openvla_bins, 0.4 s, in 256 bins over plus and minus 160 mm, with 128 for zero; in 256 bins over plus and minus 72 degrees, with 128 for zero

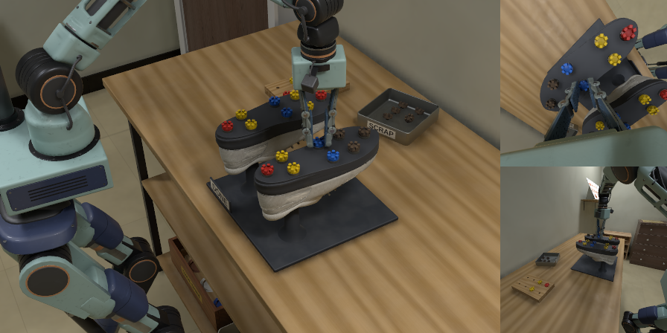R 134 -62 1406, 6 78 62, -100 6 3, 22. Base. Camera 1044, -6 -79 -62

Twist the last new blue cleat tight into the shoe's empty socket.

128 128 128 131 163 156 0 128 128 128
